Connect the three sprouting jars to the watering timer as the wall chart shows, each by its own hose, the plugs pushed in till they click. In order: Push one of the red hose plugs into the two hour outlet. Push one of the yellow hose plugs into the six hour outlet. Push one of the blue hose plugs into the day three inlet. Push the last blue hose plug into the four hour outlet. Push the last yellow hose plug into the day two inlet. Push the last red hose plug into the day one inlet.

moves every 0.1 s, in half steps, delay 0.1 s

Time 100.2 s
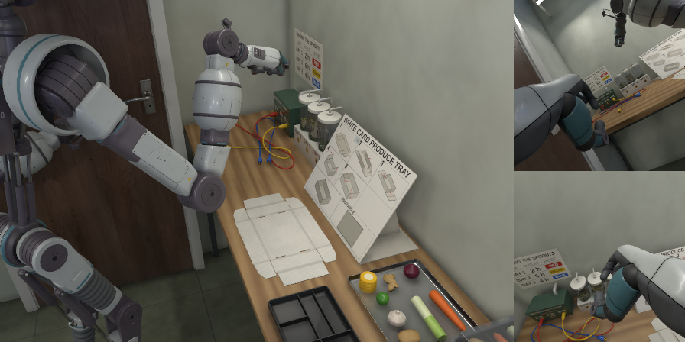C532 R503637628510575565599498487016t524533633i526584635m509554593e449693535 L368703647567571524434571476016t524468633i526416635m508446593e232700554

B498505510
hold
hold
hold
hold
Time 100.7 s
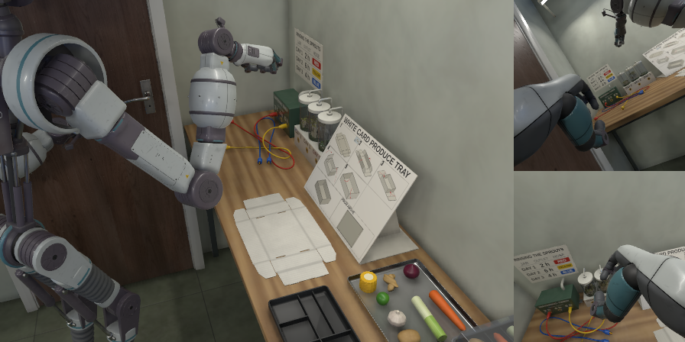C532 R501637630509575566599498489016t524533633i526584635m509554593e447693537 L365703647566571525434571474016t524468633i526416635m508446593e231700552

hold
hold
Re516494485
Re540482461
Re556472443
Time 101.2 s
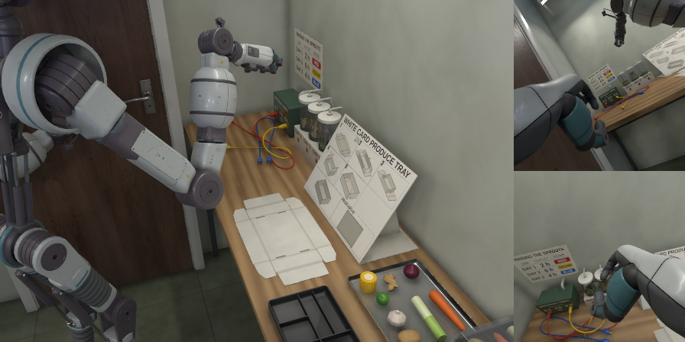C532 R500637631509575566599498489016t524533633i526584635m509554593e451692534 L365703647566571525434571474016t524468633i526416635m508446593e231700552

Re559466440
Re559462440
R499500501e558458442
Re558454445
Re556452446
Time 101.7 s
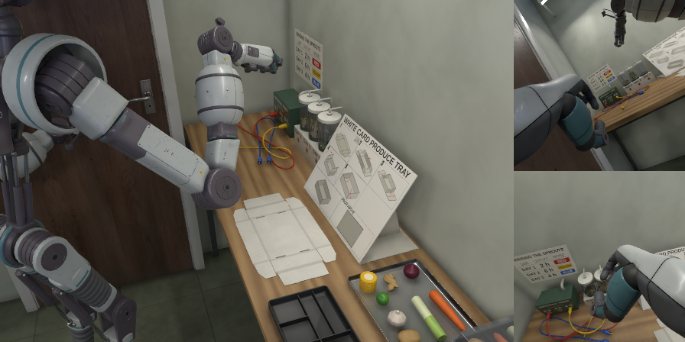C532 R500637631509575566599498488016t524533633i526584635m509554593e466682519 L365703647566571525434571474016t524468633i526416635m508446593e231700552

Re553450449
Re552444450
Re549440450
R500500500e546438453
Re544436457
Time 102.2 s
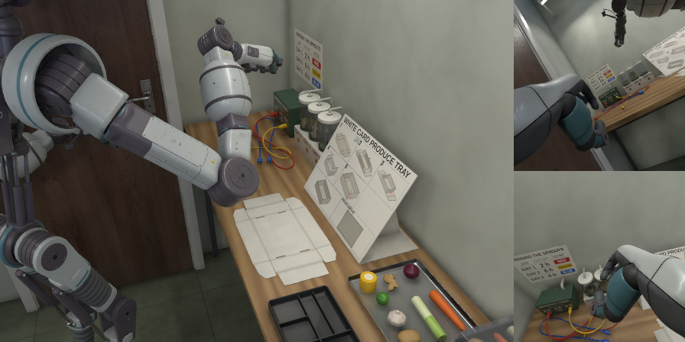C532 R500637630509575566599498488016t524533633i526584635m509554593e479667507 L365703647566571525434571474016t524468633i526416635m508446593e231700552

Re543434458
R499500499e540432461
Re537432463
Re535432468
Re532432470
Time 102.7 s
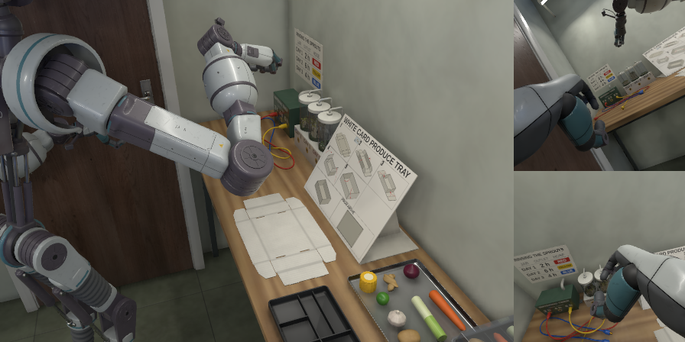C532 R500637630509575566599498488016t524533633i526584635m509554593e489650498 L365703647566571525434571474016t524468633i526416635m508446593e231700552

R500498500e528432474
Re524432476
R500500500e521436478
Re519440480
R500502500499498501500e518442484
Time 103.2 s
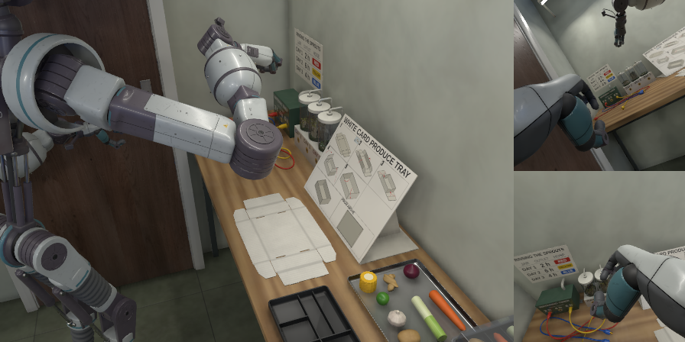C532 R500637630509575566599498488016t524533633i526584635m509554593e495634492 L365703647566571525434571474016t524468633i526416635m508446593e231700552

Re515444487
Re513448488
Re510452488
Re509456492
Re509456492
